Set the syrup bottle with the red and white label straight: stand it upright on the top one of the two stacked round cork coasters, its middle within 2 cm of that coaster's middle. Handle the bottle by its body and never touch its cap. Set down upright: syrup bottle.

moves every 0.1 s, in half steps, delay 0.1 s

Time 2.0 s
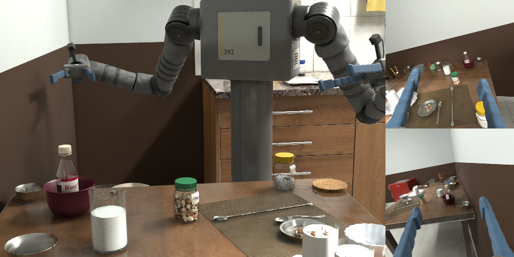C512 R387552721511507401401501489124e459570799 L591543616409507460466540585124e648583713

hold
R502500489 L508500500
R506502474 L521498503
R513504443 L543498506
R519506415 L566496509
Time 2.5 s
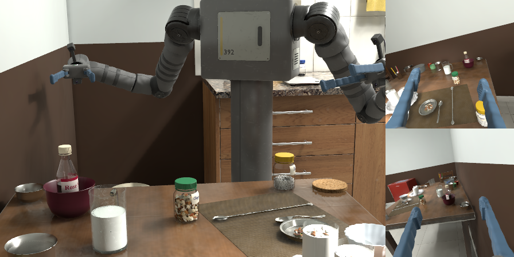C512 R388552718511507401401501489124e459571799 L593543617409507460466540585124e648583713

R525506389 L587496510
R528506376 L601496511
R529506372e493542442 L606494514
R529508370e490540439 L606494514
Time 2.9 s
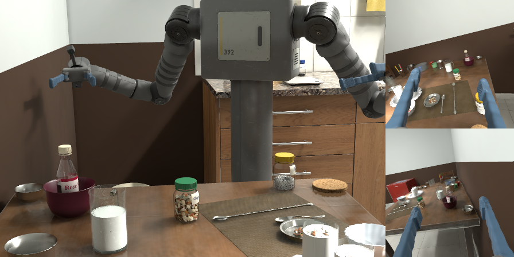C512 R393553698512507401401501488124e459576792 L609542619409508460466540585124e653579716

R531508369e487536437 L597494512
R531508369e483532438 L582496509
R531508369504502499500e478526440 L563496508
R529510370510502500500e468516444 L546498505
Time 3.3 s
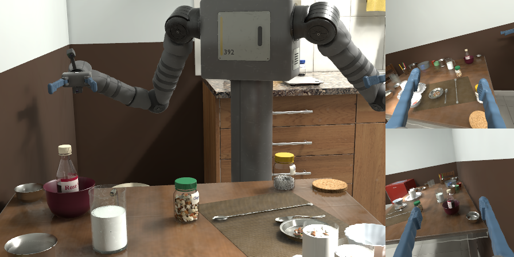C512 R398555675512507401401501488124e456583780 L626541621409507460466541585124e659573718

R526510377520504499500e452500454 L528498504
R523512390531508501500e431482467
R522512400539510501500e413466471 L504500501
R521512405543510500500e397454465
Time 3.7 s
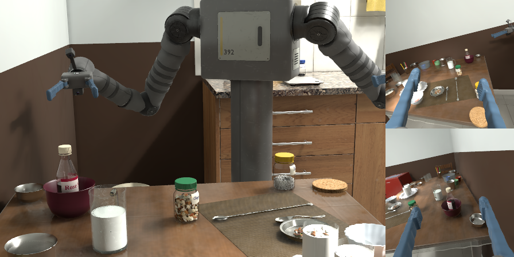C512 R403556653509520402400503491124e448584771 L630541622409507460466540585124e662571718

R521510407545510500500e385442449 L500500500
R520512409547512499500
R520512409547512499500
R518512410547512499500
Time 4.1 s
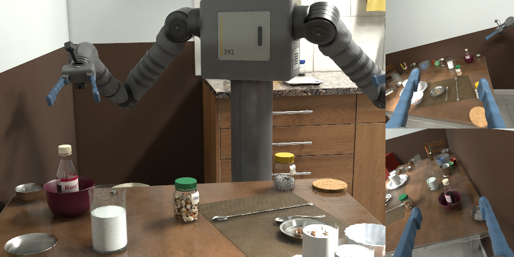C512 R407558636504546411400505498124e429575763 L631541622409507460466540585124e662571718

R514512412545512500500e397406385
R513514417545512500500e420412371
R513514417545510500500e444422357
R515514416545510500500
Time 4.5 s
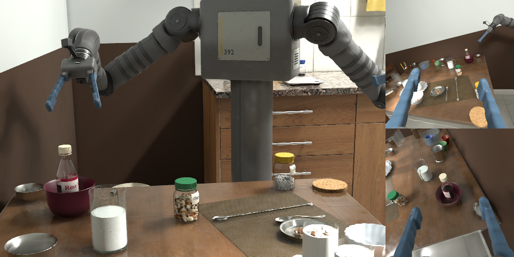C512 R411561620499568427400505506124e410559743 L631541622409507460466540585124e662571718

R517514414545510500500
R519518413545510500500e492418344
R519520413541510501500e503412357
R515524416533508502500e512418376
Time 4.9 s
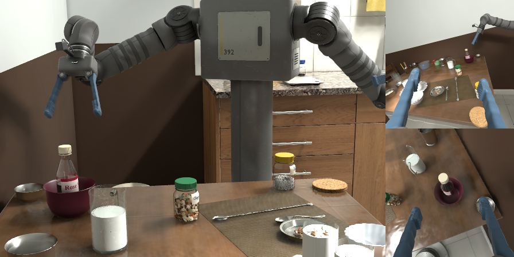C512 R414564604496586449401503513124e406546715 L630541621409507460466540585124e662571718

R510526430523506503500e519438405
R506528447513502501500e515460441
R503522470e508480471
R501514487500500500500e502492491
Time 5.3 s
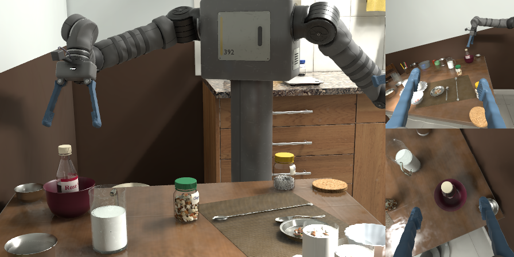C512 R416569592494592462401500516124e408534696 L631541621409507460466540585124e662571718

hold
hold
hold
R500516492e501500498
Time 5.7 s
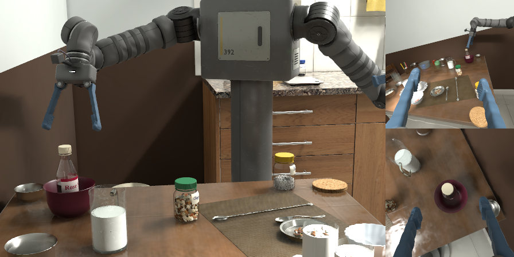C512 R416570591494592462401500516124e408533695 L631541622409507460466540585124e662571718

R498534484e503498493
R497562470e509500486
R495584462e517514477
R494598458e527530473
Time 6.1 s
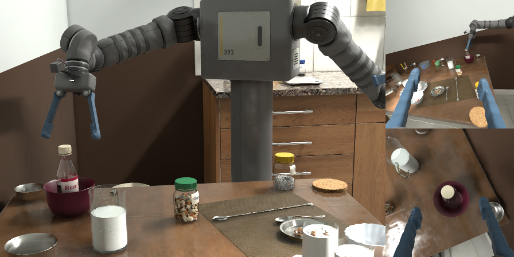C512 R416577588494592462401500516124e409532694 L631541622409507460466540585124e662571718

R493598461e532540472
R494586466
R496572472
R497552478
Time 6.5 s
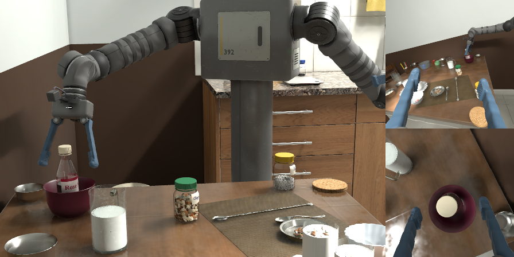C512 R414594581494593463401500516124e414538689 L631541622409507460466540585124e662571718

R496538484
hold
R499508496
hold
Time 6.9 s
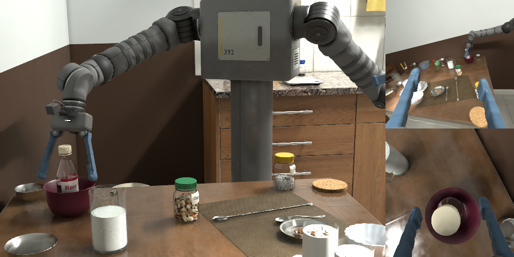C512 R414600578494592462401500516124e417541686 L631541622409507460466540585124e662571718

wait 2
R500500500500500500460
R500500500500500500460
R500500500500500500460
R500500500500500500460
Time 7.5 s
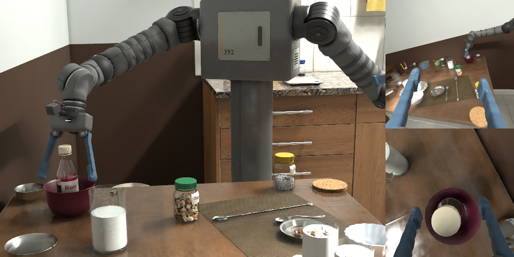C512 R414600578494592462401500516115e417541686 L631541622409507460466540585124e662571718

R500500500500500500460
R500500500500500500460
R500500500500500500460
R500500500500500500460
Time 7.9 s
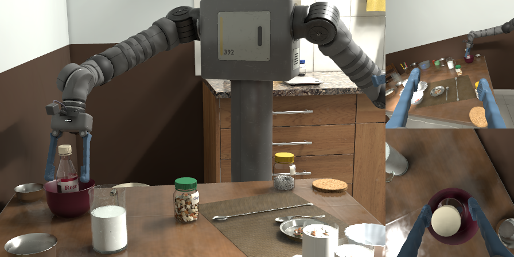C512 R414600578494592462401500516071e417541686 L631541622409507460466540585124e662571718

R500500500500500500460
R500500502500500500490
R500498502500500500490
R500488500502500500490
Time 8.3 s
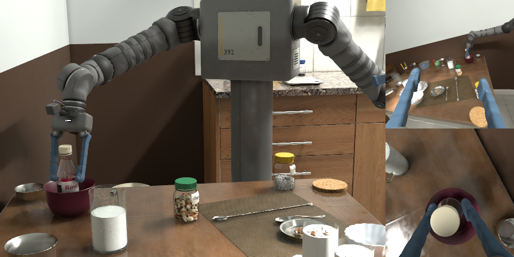C512 R414600578494592462401500516052e417541686 L631541622409507460466540585124e662571718

R500474500
R500450498500500500500
R500432500
R500408500
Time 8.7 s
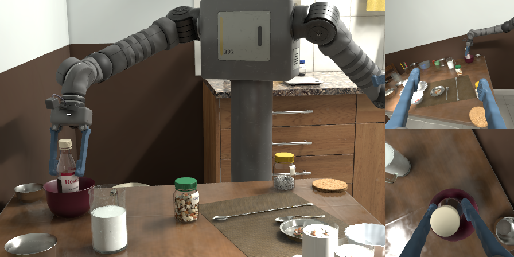C512 R414595578494592463401500516052e417539686 L631541622409507460466540585124e662571718

R509392502
R533390509
R563402516500496500500e484446502
R592428524500492500500e486460503
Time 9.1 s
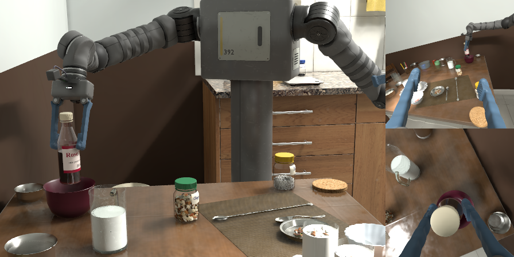C512 R417577579494592462401500516052e414531686 L631541622409507460466540585124e662571718

R610450530502488500500
R622472531501482498500
R627484532501478498500
R629494533501474498500
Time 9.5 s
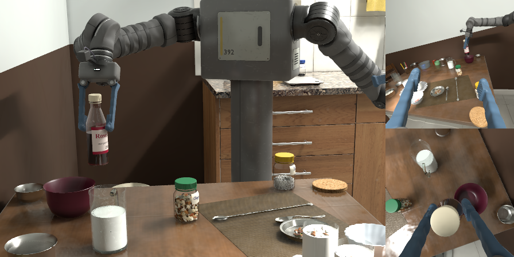C512 R437568584496592462400500508052e412525686 L631541622409507460466540585124e662571718

R629498533500474498500
R629500533500472500500
R629502533502474500500
R627500532502474500500
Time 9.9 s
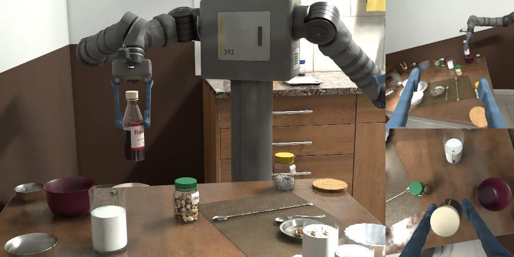C512 R460568590503592462400499492052e414526684 L631541622409507460466540585124e662571718

R627498532501474498500
R627498534500474498500e533514466
R627498534500474498500
R627498532500472500500
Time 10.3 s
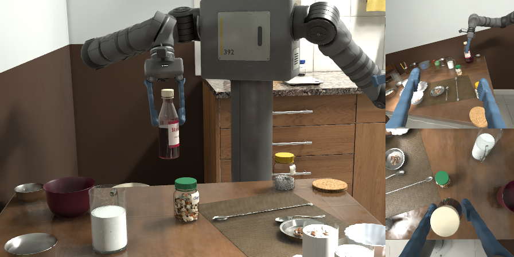C512 R483568596509592463403500476052e418527678 L631541621409507460466540585124e662571718

R627498532500472500500
R627500532500474500500
R627500534502474500500
R627498534502474500500
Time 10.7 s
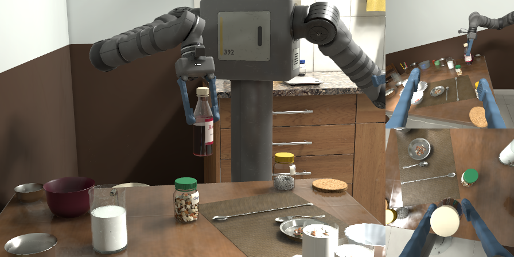C512 R505568602515592465408499461052e427528670 L631541622409507460466540585124e662571718

R627498534500474498500e562488450
R627498534500474498500e565486454
R625498534500474498500
R625498532500474500500
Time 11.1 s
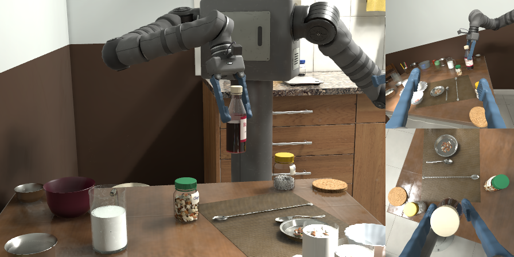C512 R528568608520593468415500447052e438527661 L631541622409507460466540585124e662571718

R625498532500474500500
R625498532500476500500
R621500533500480498500
R610498530500486498500
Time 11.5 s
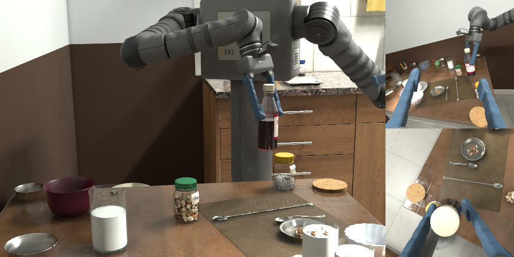C512 R551568613524593472425500434052e453525653 L631541621409507460466540585124e662571718

R592498525500492498500e571482477
R570498518e554480483
R548498511
R525500509
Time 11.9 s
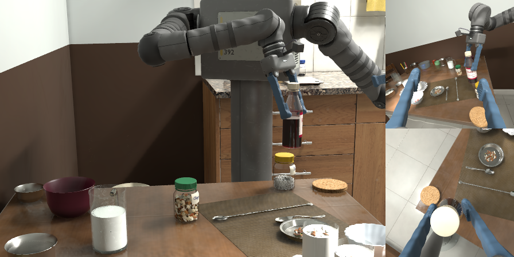C512 R566568618526593473428500431052e467523649 L631541622409507460466540585124e662571718

R511498504
hold
hold
hold
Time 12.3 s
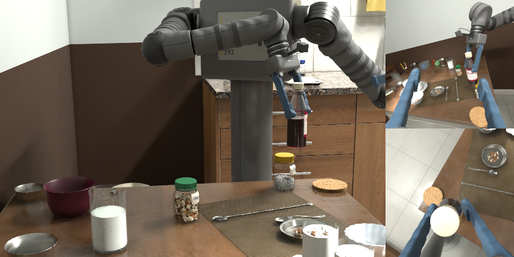C512 R569568618527592473428500431052e470522648 L631541622409507460466540585124e662571718

R515498505
R537500510
R568508517e561480490
R589520522e582484489
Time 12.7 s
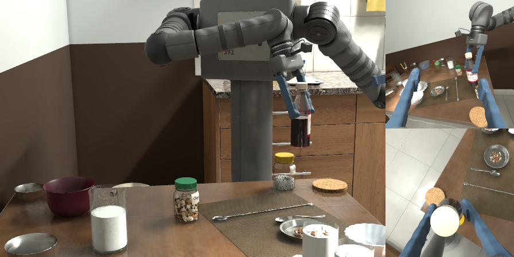C512 R573568619527593473428500431052e472522648 L631541622409507460466540585124e662571718

R599544526e591492493
R596566525e586508500
R573584520
R548590513
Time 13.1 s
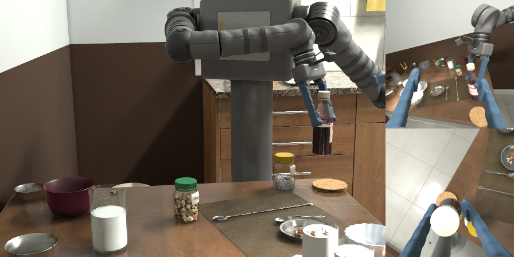C512 R590577623526593473428500431052e488520646 L631541622409507460466540585124e662571718

R525586509
R511576504
R505560503
R500546502
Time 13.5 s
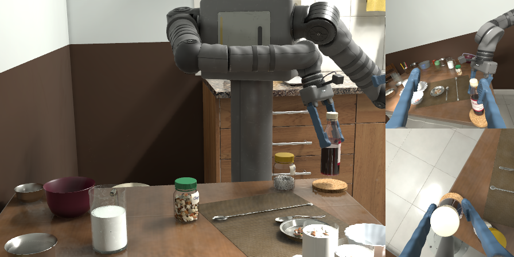C512 R595592625527592473428500431052e494528648 L631541621409507460466540585124e662571718

R500532500
R498522500
R500512500
hold
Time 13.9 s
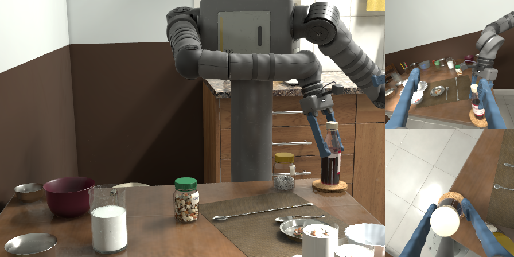C512 R595598625527592473428500431052e494533649 L631541622409507460466540585124e662571718

hold
R500502500500498500540
R500502500500498500540
R500502500500500500540
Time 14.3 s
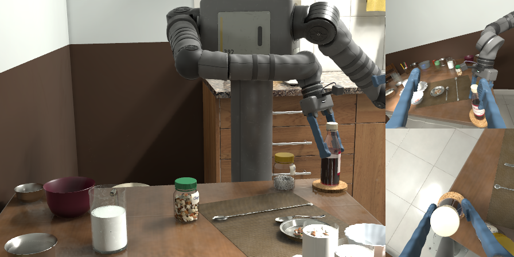C512 R595598625527592473428500430052e494533649 L631541622409507460466540585124e662571718

R498502500500500500540
R498502500500500500540
R500502500500500500540
R500500500500500500534
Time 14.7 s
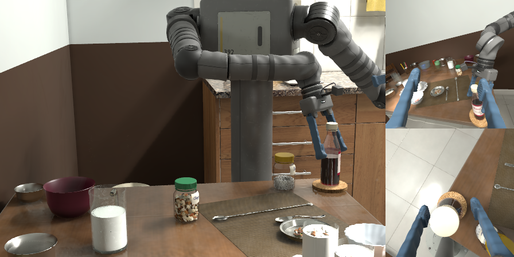C512 R595598625527592473429500430093e494533649 L631541622409507460466540585124e662571718

hold
hold
hold
R500498500
R497484505
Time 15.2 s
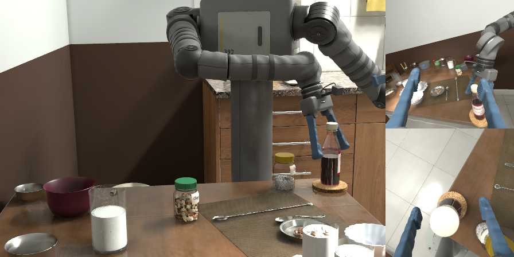C512 R595598625527592473429500430124e494533649 L631541622409507460466540585124e662571718

R492466510
R484438518
R475414524
R470394528
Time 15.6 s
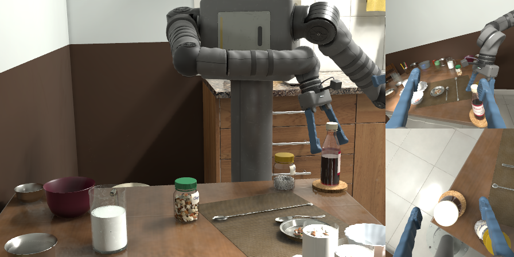C512 R593593627527592473429500430124e492530648 L631541622409507460466540585124e662571718

R468388530e473434488
R472394529e477438491
R475408526e482446494
R480430521
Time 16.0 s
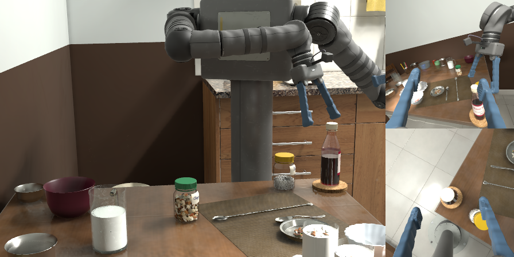C512 R588574632527592472428500430124e487518646 L631541622409507460466540585124e662571718

R487452513
R492474508
hold
hold
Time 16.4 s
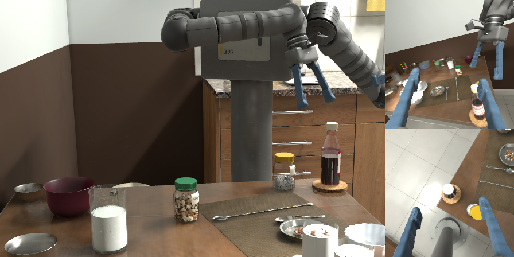C512 R585564635527592473429500430124e485512646 L631541622409507460466540585124e662571718

hold
hold
hold
hold
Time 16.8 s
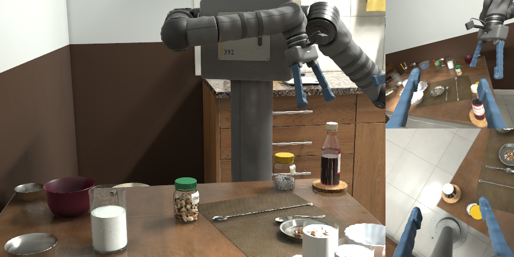C512 R585563635527592473429500430124e485512646 L631541622409507460466540585124e662571718

hold
hold
hold
hold
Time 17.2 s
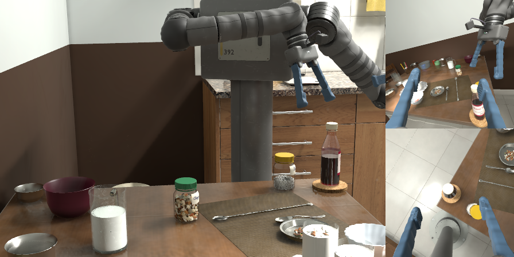C512 R585563635527592473429500430124e485512646 L631541622409507460466540585124e662571718

done
